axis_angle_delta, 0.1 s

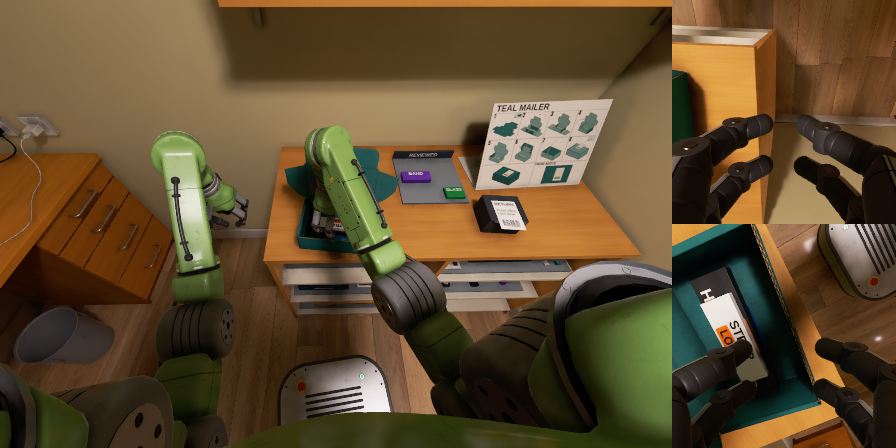R 495 -52 910, 0 -1 -100, -83 56 -1, 47, tips 18 -31 146, 18 32 146, -18 31 146, -18 -31 147. L 533 213 933, 17 -2 -98, 11 99 0, 17, tips 18 16 147, 18 -16 146, -18 -16 147, -18 16 146. Base. Camera 103 -5 1475, 56 -9 -82, -15 -99 0

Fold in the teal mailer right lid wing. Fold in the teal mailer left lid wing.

right position: 0.0 -0.2 0.0; rotation: 1.00 0.03 -0.07 0.2; gripper: 4.7; thumb: 0.0 0.0 0.0; index: 0.0 0.0 0.0; middle: 0.0 0.0 0.0; ring: 0.0 0.0 0.0
left position: 0.0 -0.2 0.0; rotation: 0.97 -0.13 -0.22 0.1; gripper: 1.7; index: 0.0 0.0 0.0; middle: 0.0 -0.1 0.0; ring: 0.0 0.0 0.0
base: 0.0 2.5 -2.2
